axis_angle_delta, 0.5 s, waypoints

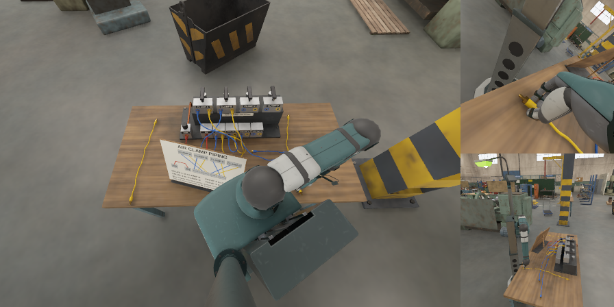R 24 -340 835, -9 3 -100, 17 99 1, 13, tips 15 32 125, 22 62 126, 4 58 125. Base. Head -30 63. Camera -6 141 1811, 39 -23 -89, -51 -86 0

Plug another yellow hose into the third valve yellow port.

position: 0.0 0.0 -0.2; rotation: 0.17 0.94 0.30 0.2; gripper: 0.0; thumb: 0.1 0.9 -0.3; index: -0.1 -0.6 -0.2; middle: 0.1 -0.4 -0.1
base: 0.0 0.0 0.0
head: 0.1 0.0
